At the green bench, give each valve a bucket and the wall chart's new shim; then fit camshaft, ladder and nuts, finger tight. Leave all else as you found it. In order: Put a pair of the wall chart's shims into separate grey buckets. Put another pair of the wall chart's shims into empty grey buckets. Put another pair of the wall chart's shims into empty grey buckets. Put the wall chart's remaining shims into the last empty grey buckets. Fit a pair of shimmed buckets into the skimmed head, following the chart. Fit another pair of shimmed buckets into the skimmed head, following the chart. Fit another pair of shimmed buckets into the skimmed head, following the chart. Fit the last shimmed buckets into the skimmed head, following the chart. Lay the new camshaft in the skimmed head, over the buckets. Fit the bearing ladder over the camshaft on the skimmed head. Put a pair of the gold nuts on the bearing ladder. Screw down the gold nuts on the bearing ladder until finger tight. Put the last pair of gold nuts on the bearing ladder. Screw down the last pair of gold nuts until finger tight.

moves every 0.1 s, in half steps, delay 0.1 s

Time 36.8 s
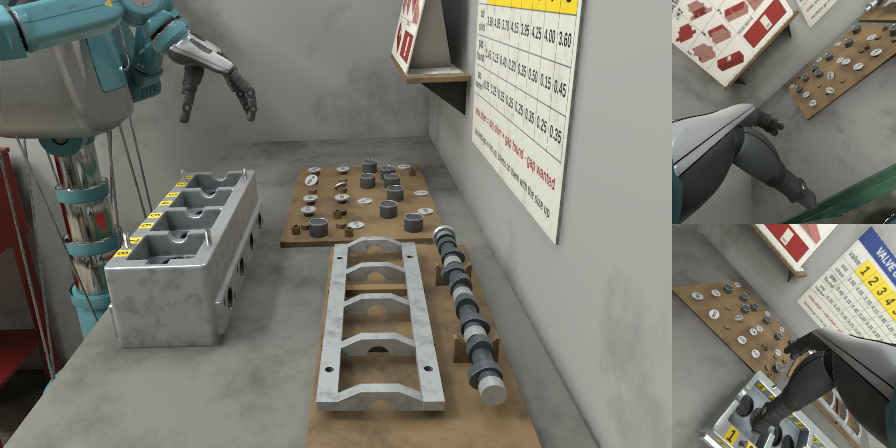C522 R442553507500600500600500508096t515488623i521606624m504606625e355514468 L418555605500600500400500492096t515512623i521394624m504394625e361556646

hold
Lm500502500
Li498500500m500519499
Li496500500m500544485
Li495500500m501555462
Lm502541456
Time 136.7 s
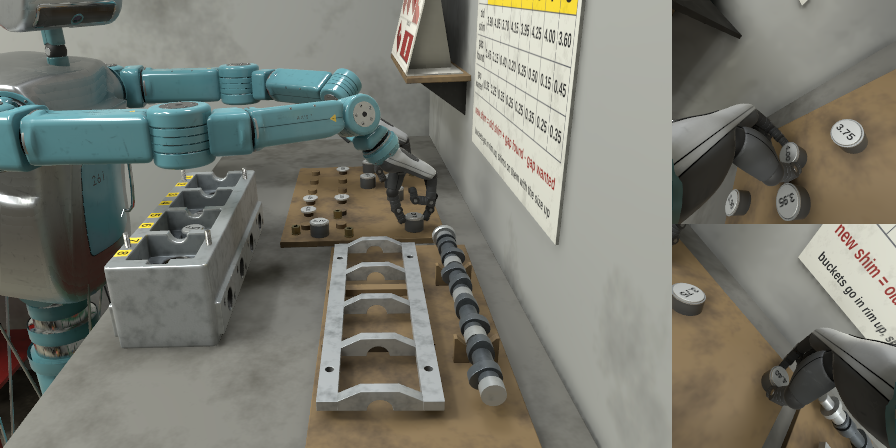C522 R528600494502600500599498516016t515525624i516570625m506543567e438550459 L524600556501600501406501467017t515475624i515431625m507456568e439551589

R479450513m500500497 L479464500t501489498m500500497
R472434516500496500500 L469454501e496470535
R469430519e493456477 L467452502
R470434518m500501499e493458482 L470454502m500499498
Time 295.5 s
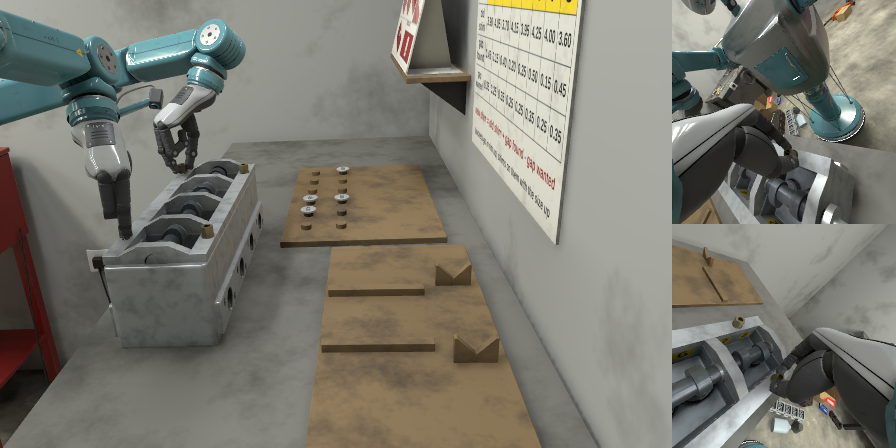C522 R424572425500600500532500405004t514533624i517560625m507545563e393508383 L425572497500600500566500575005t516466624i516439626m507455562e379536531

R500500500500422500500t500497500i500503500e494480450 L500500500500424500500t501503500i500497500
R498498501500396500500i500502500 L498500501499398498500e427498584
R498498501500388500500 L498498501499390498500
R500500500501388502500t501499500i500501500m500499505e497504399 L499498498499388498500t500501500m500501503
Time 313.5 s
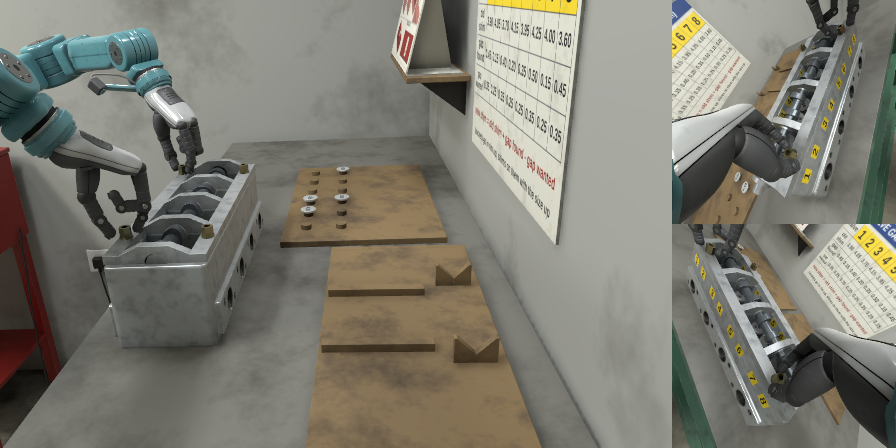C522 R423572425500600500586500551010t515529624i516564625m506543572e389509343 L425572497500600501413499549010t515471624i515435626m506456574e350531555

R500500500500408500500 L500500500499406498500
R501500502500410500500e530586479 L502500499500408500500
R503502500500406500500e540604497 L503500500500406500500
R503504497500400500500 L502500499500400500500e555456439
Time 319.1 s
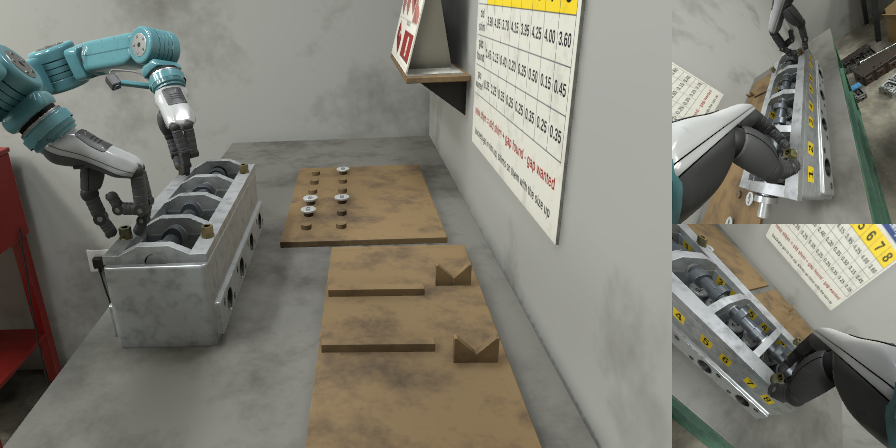C522 R423573425500600499599500515010t515529624i515565625m507543574e389504353 L425573497499600501437499578011t515471624i515435625m507456574e354534554

R502500499501404502500 L502498499497404500500
R502500499500406500500 L500500500497404500500e498462489
R503502500500406500500 L500500500500406500500
R503500500500408500500e526582475 L501498502500408500500
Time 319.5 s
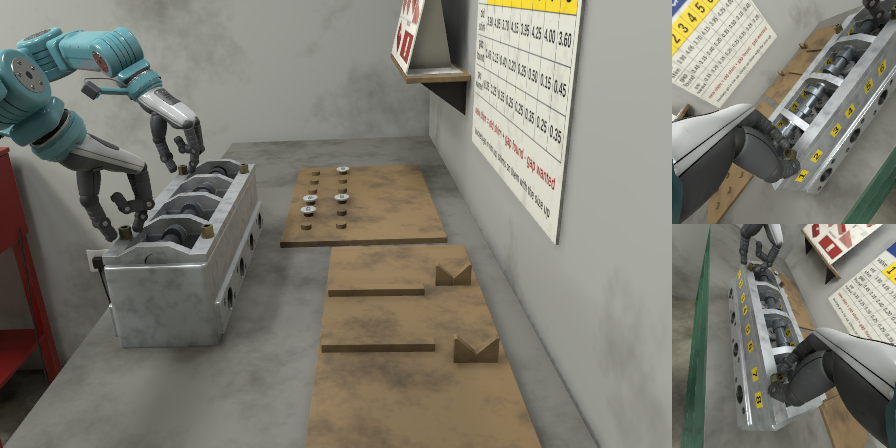C522 R424573425500600499565501576010t515529624i515565625m507543574e389515337 L425573497499600500402499519011t515471624i515435625m507456574e349528554

R502500499500406500500e537602494 L503500500499406498500
R500502497500402500500 L502500499500400500500
R502502499500396500500 L502500499500396500500
R501502502500390500500 L500502500500390500500
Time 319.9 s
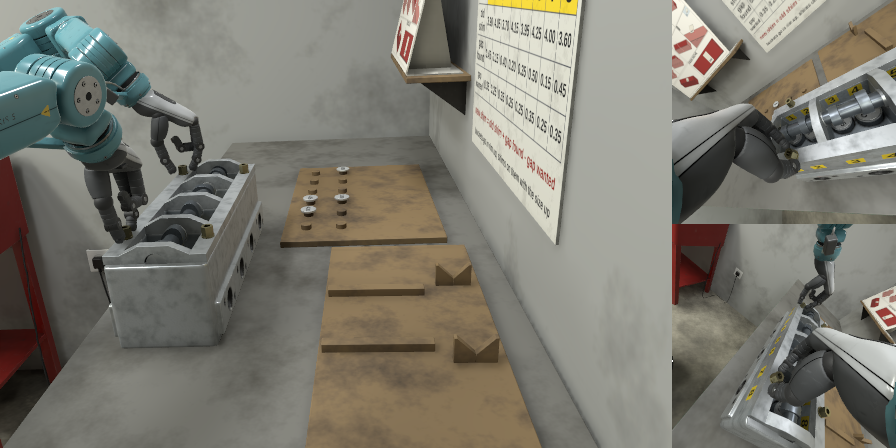C522 R424572424500600500501500600010t515529624i515565625m507543574e396533336 L425572497500600500413500450011t515471624i515435625m507456574e358519545

R500502503500386500500e538524586 L501502502500388500500e563478417
R498500501500386500500 L500502500500386500500e555474410
R498500501500386497500t500504500i500497500 L499500498500386500500t500497500i500504500e542466405
R498500501500386497500i500496500 L499498498500386500500t500496500e538478412
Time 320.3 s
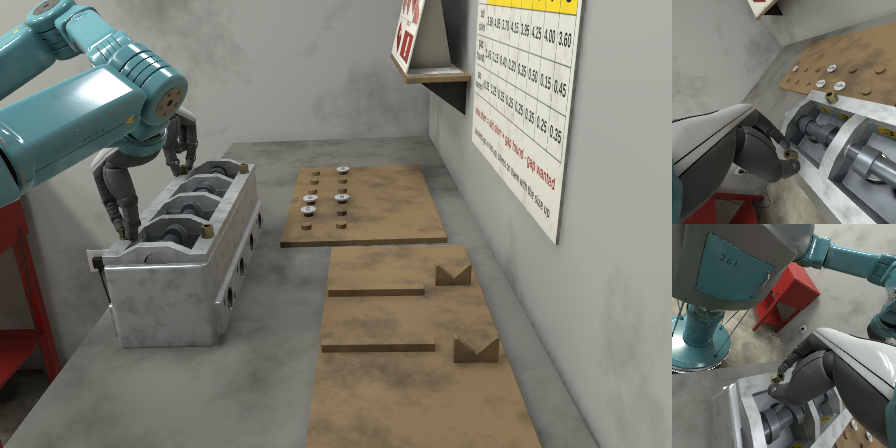C522 R424573425499600500427499568010t515529624i515565625m507543574e403539352 L425573497500600500478500402011t515471624i515435625m507456574e371513528

R500500500499396498500t500504500 L500498500500398500500i501505500e531490426
R501502502496426498500t500504500i500496500e497478576 L500502500500428500500t500497500i501505500
R500502500497474497500t500504500i500496500e498470528 L500500500500474500500t500497500
R500498500497540497500i500496500 L500500500500542500500t500497499i500504498e486486512
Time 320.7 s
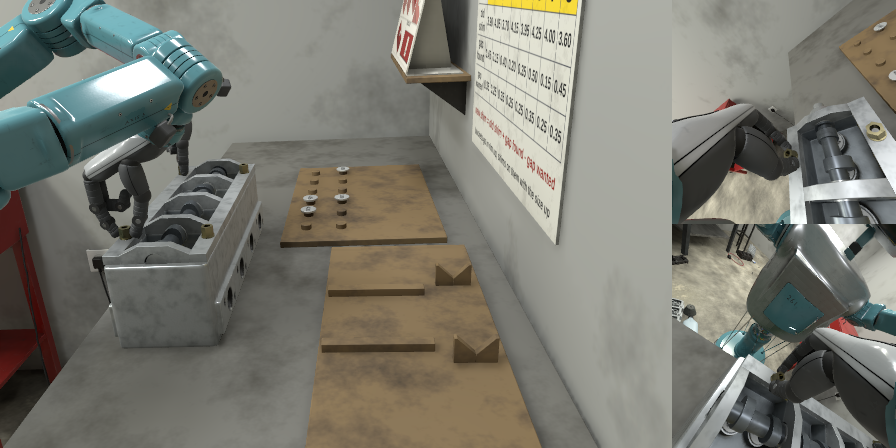C522 R424573425499600501401499512003t515534624i515561625m507543574e405537373 L425573497500600500540500408005t515468624i516440626m507456574e377510513

R502500499499590498500t501504499i501496499m500500499e494492407 L502502499500592500500t501491497i501509496m500500497
R500500497500612500500t502510496i502490496m500500497 L499500498500612500500t501486495i502514494
R502500499500616500500t502515494i502485494e476488383 L499498498500614500500m500500497
R502500499500616500500t502514495m500500497 L500498500500614500500m500500497
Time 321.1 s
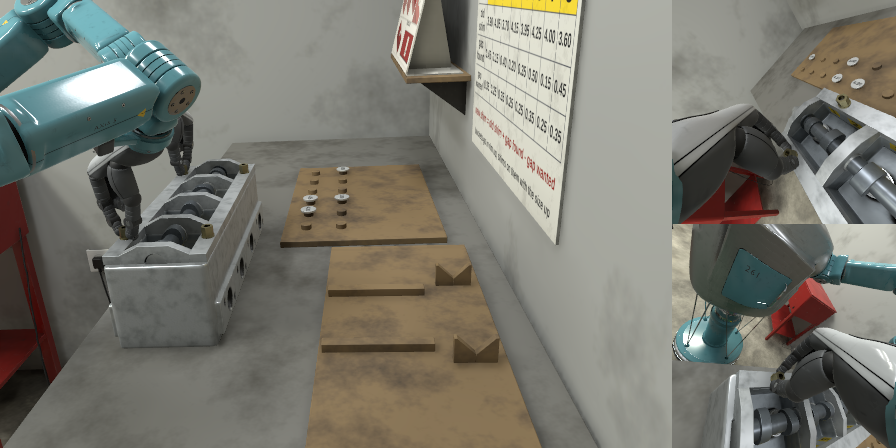C522 R424573425500600500427500568001t515535624i516560625m507543572e404535358 L425573497499600500476500403002t516466623i516442624m507456572e371507521

R499498498500614500500t502514496i503485495m500500497e457464405 L500498500499612498500i502513496m500500497
R500498500502612499500m500500497 L500498500499610498500m500500497
R500498500502608499500m500500497 L499498498500606500500m500500497
R500498500502600499500t502514495m500500497e457432471 L499498498500598500500
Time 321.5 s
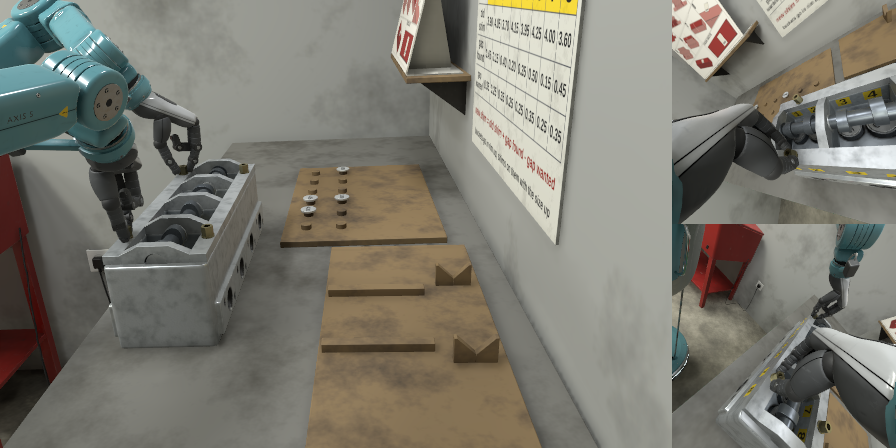C522 R424573425500600499501501600001t515535624i517559625m507543569e396528339 L425573497500600500413500451002t516465623i516441625m507456568e359511539

R500498500502590499500 L498500501498590501500m500500497
R499498498502586499500t503515495i501486495m500500497 L498500501497586500500
R500498500503588500500e471424533 L500498500498586501500m500500497e472538532
R500498500500588500500e484440546 L500498500500588500500
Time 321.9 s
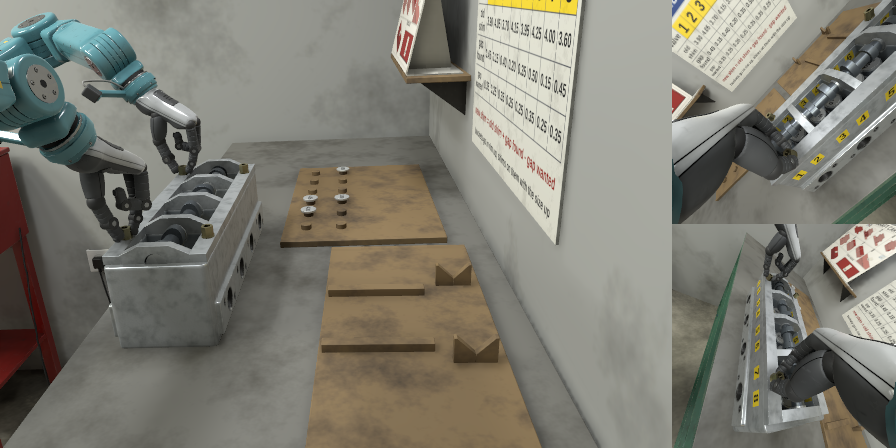C522 R424573425500600500562500578001t515535624i516559625m507543566e388513337 L425573497500600501401500516002t516465623i516441625m507456565e350521551

R500498500500590500500m500501498e502468551 L500498500500588500500e503544516
R500498500502592499500 L501498502498588501500e522562510
R501498502502596499500 L501498502498596501500
R501498502500606500500 L500500503500606500500e558552479
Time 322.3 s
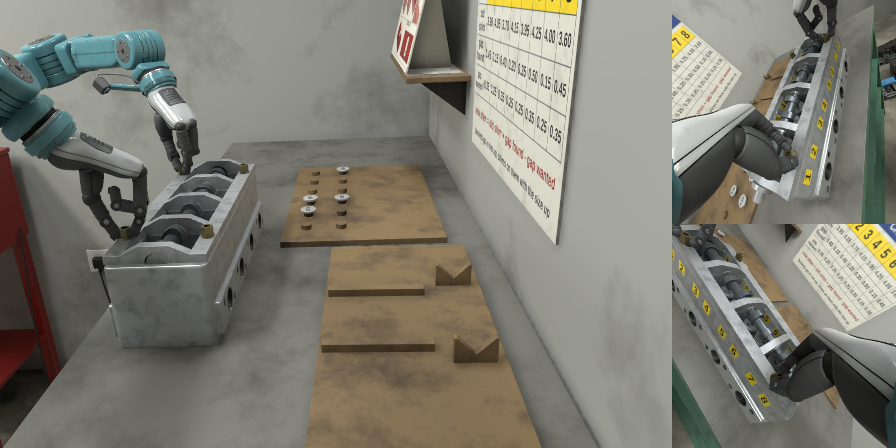C522 R424573425500600500597500523002t516535624i516559625m507544563e386504348 L425573497499600500431499573002t516465623i516441625m507456563e350531555

R501498502500612500500 L500500503500612500500
R501498502500614500500e515504600 L501500502500614500500
R501498502500614500500 L500498500502614499500
R500498500500614500500 L500500500502614499500t500489496i503515494m500499499e578490419
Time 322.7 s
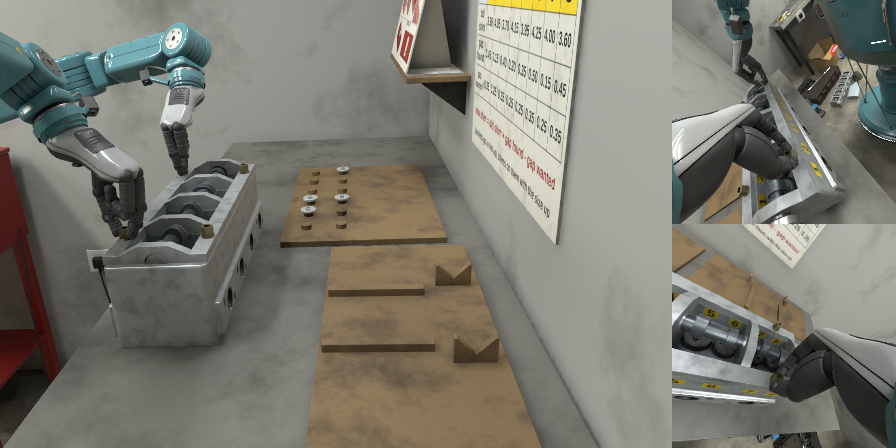C522 R424573425500600500583500445002t515534624i516558625m507544563e388500369 L425573497500600500506500600002t516465623i516441625m507456563e364538548

R501498502500598500500t501508498i501494498 L501500502500598500500t500494498i501507497
R501498502500570500500t501500500i500499500 L500498500502568499500t501500500i500499500m500501500
R500498500500540500500t501499500i500501500 L500498500503538500500t500501500m500501501
R500500500501516502500t501499500i500502500 L500498500503516500500t500501500i500499500
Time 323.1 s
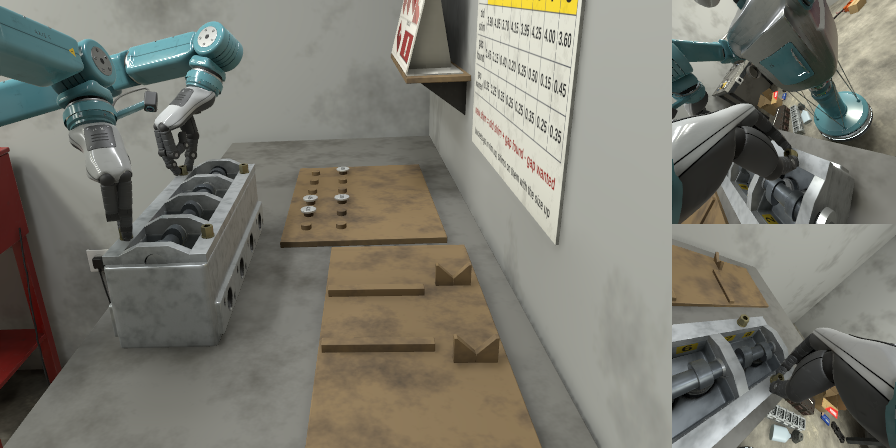C522 R424573425500600499536499407004t514533625i516559625m507544563e390504384 L425573497500600499563500578004t516466624i516440625m507456563e377538533

Rt501499500i500502500 Lt500502500i500498500
Rt501498500i500503500
Rt501496500i500503500 Lt500502500
Lt499501500i499498500m500500502
